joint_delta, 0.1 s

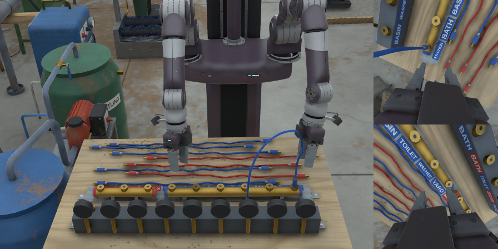R joints -1 40 19 84 2 27 -66, 545 -181 103, 17 2 -99, 90 -42 14, 50. L joints 9 40 12 97 29 21 -113, 526 221 106, 23 -14 -96, -96 -22 -19, 50. Torso joints 726. Base. Camera 1736 -16 1084, -82 -9 -57, -7 100 -5

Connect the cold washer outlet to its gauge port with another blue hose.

R516522491477348548569500 L439516470522261466729500 B500500500
